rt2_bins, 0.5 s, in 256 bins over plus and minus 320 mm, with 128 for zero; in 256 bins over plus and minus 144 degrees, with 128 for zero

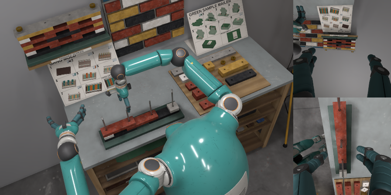R 461 50 239, 1 1 -100, 95 -31 1, 73, tips 0 -46 145, 12 44 146, -12 44 146. L 434 349 459, 88 -41 -24, 42 91 0, 126, tips 0 75 145, 12 -74 147, -12 -74 147. Base. Camera -426 519 1421, 54 -37 -76, -65 -75 -10

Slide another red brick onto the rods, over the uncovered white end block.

0 114 73 129 128 128 128 106 128 128 128 128 128 128 128 128 128 128 128 128 128 128 128 0 128 128 128 128 128 128 128 128 128 128 128 128
